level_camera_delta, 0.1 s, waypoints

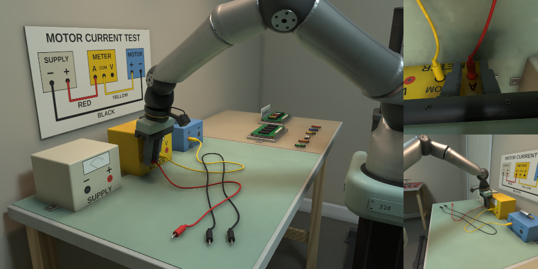R -142 314 849, -18 98 10, -49 0 -87, 26. Base. Camera 363, 0 28 96, 100 1 0

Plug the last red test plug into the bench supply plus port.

R510470490 B499500500
